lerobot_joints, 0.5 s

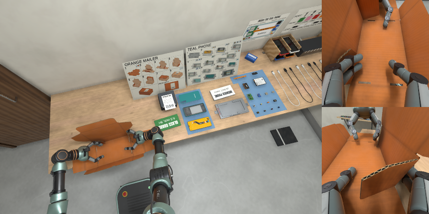R joints 21 7 39 80 -80 -38, 491 -86 22, 10 93 -34, 99 -5 15, 88, tips 0 -53 146, 12 53 147, -12 51 147. L joints 4 0 84 42 -84 -1, 461 79 44, 9 -66 -74, -100 -6 -7, 58, tips 0 39 146, 12 -36 147, -12 -38 147. Torso joints 863. Base. Camera 221 -301 1094, 39 -7 -92, -24 -97 -3
{"right_j1.pos": 20.6, "right_j2.pos": 6.5, "right_j3.pos": 39.2, "right_j4.pos": 79.7, "right_j5.pos": -79.9, "right_j6.pos": -37.6, "right_grip.pos": 70, "right_thumb_x.pos": 0.0, "right_thumb_y.pos": -52.8, "right_thumb_z.pos": 145.8, "right_index_x.pos": 11.5, "right_index_y.pos": 53.2, "right_index_z.pos": 146.8, "right_middle_x.pos": -11.5, "right_middle_y.pos": 51.5, "right_middle_z.pos": 146.7, "left_j1.pos": 4.4, "left_j2.pos": -0.4, "left_j3.pos": 84.3, "left_j4.pos": 41.5, "left_j5.pos": -83.9, "left_j6.pos": -0.9, "left_grip.pos": 46, "left_thumb_x.pos": 0.0, "left_thumb_y.pos": 38.9, "left_thumb_z.pos": 145.8, "left_index_x.pos": 11.5, "left_index_y.pos": -35.6, "left_index_z.pos": 146.7, "left_middle_x.pos": -11.5, "left_middle_y.pos": -37.6, "left_middle_z.pos": 146.9, "t1.pos": 863.5, "forward.pos": 0.0, "left.pos": 0.0, "turn_left.pos": 0.0}

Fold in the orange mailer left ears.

{"right_j1.pos": 20.1, "right_j2.pos": 6.4, "right_j3.pos": 38.8, "right_j4.pos": 79.8, "right_j5.pos": -78.3, "right_j6.pos": -40.3, "right_grip.pos": 67, "right_thumb_x.pos": 0.0, "right_thumb_y.pos": -52.3, "right_thumb_z.pos": 145.6, "right_index_x.pos": 11.5, "right_index_y.pos": 46.7, "right_index_z.pos": 146.7, "right_middle_x.pos": -11.5, "right_middle_y.pos": 51.1, "right_middle_z.pos": 146.6, "left_j1.pos": 0.1, "left_j2.pos": 10.0, "left_j3.pos": 88.6, "left_j4.pos": 51.8, "left_j5.pos": -84.2, "left_j6.pos": -1.0, "left_grip.pos": 47, "left_thumb_x.pos": 0.0, "left_thumb_y.pos": 38.6, "left_thumb_z.pos": 145.8, "left_index_x.pos": 11.5, "left_index_y.pos": -37.1, "left_index_z.pos": 146.7, "left_middle_x.pos": -11.5, "left_middle_y.pos": -38.2, "left_middle_z.pos": 146.9, "t1.pos": 862.8, "forward.pos": 0.0, "left.pos": 0.0, "turn_left.pos": 0.0}
